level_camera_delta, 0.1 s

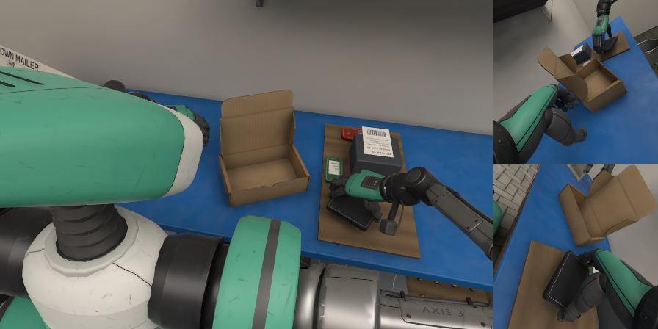R 270 671 461, 12 98 18, -78 -2 62, 96, tips 16 -14 121, 21 110 122, 4 108 124, -12 106 121, -28 102 104. L -144 588 593, 20 98 5, -94 20 -27, 50, tips 15 -14 124, 21 -79 125, 4 -79 126, -13 -80 121, -27 -82 110. Base. Camera 1513, 0 74 67, 100 0 0

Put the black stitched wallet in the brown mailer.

R499469500500500500499t498506502i500492503m500499500r500498501l501500500 L499500499500500500501t501500500i500501500m500500501r500500500l500500500 B500500500
